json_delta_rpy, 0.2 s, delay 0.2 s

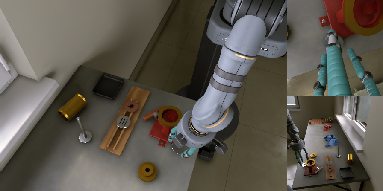R 539 -58 43, -14 -16 -98, -86 -46 20, 62. Base. Camera 929 -48 826, -55 -21 -81, -37 93 1

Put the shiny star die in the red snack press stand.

{"arm": {"position": {"x": -0.3, "y": -1.4, "z": -10.8}, "rotation": {"roll": -1.3, "pitch": -2.3, "yaw": -12.2}}}
